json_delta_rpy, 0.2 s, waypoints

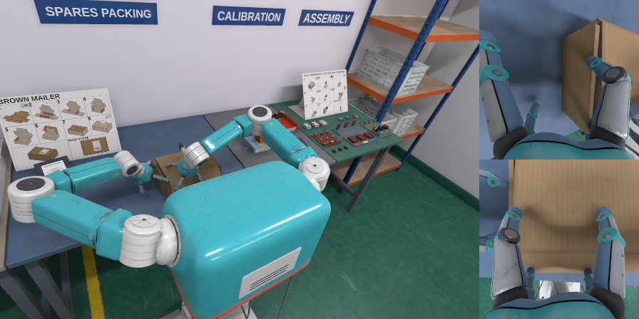R 439 16 876, 50 2 -86, -59 -72 -36, 126, tips 0 -73 123, 73 0 123, 0 76 121, -75 0 122. L 500 137 839, 35 -44 -82, 67 -50 55, 104, tips 0 58 123, 96 0 108, 0 -59 123, -95 0 109. Base. Camera -344 338 1663, 62 -47 -63, -51 -85 14

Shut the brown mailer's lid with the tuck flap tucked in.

{"right": {"position": {"x": 11.0, "y": -0.1, "z": 15.5}, "rotation": {"roll": 0.0, "pitch": -0.7, "yaw": -0.2}, "grip": 0.96, "thumb": {"thumb_x": 0.0, "thumb_y": 0.5, "thumb_z": 0.3}, "index": {"index_x": -0.1, "index_y": 0.0, "index_z": 0.1}, "middle": {"middle_x": 0.0, "middle_y": -4.0, "middle_z": 2.5}, "ring": {"ring_x": 2.4, "ring_y": 0.0, "ring_z": 1.0}}, "left": {"position": {"x": -1.0, "y": 0.2, "z": -3.0}, "rotation": {"roll": 0.6, "pitch": 0.2, "yaw": -0.4}, "grip": 0.79, "thumb": {"thumb_x": 0.0, "thumb_y": -3.9, "thumb_z": 0.8}, "index": {"index_x": -0.1, "index_y": 0.0, "index_z": 0.1}, "middle": {"middle_x": 0.0, "middle_y": -0.5, "middle_z": 0.2}, "ring": {"ring_x": 0.4, "ring_y": 0.0, "ring_z": 0.4}}}
